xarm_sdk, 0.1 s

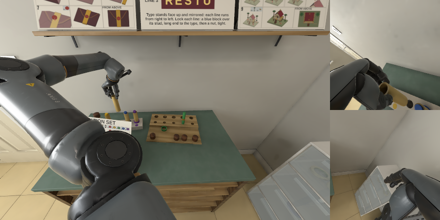R 543 -205 431, 0 0 -100, 100 0 0, 96, tips 17 -13 122, 29 106 123, 6 107 125, -18 107 121. L 229 763 274, 0 -1 -100, 39 -92 1, 23, tips 16 -29 123, 25 -67 124, 6 -68 124, -14 -43 57. Base. Head 52 37. Camera 103 69 635, 49 63 -60, 79 -62 0
right.set_servo_cartesian([542.8, -204.9, 430.9, -180.0, 0.0, 89.9])
right.set_gripper_position(850)
right.move_thumb(16.8, -12.7, 121.9)
right.move_index(29.1, 106.0, 123.5)
right.move_middle(5.6, 107.0, 124.6)
right.move_ring(-18.0, 106.8, 121.1)
left.set_servo_cartesian([229.3, 762.9, 274.0, 179.5, 0.0, 23.0])
left.set_gripper_position(201)
left.move_thumb(16.0, -28.5, 122.9)
left.move_index(25.4, -67.2, 124.3)
left.move_middle(5.6, -68.3, 123.9)
left.move_ring(-13.5, -42.6, 56.5)
base.move(0.0, 0.0, 0.0)
head.move(52.0, 37.1)

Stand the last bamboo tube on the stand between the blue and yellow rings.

right.set_servo_cartesian([543.3, -204.9, 430.8, -180.0, 0.0, 89.9])
left.set_servo_cartesian([209.8, 772.9, 248.9, 179.5, 0.1, 23.2])
left.set_gripper_position(71)
left.move_thumb(20.5, -59.7, 110.6)
left.move_index(24.5, -50.8, 118.8)
left.move_middle(5.6, -52.3, 117.3)
left.move_ring(-13.4, -42.6, 56.4)
base.move(0.0, 0.1, 0.0)
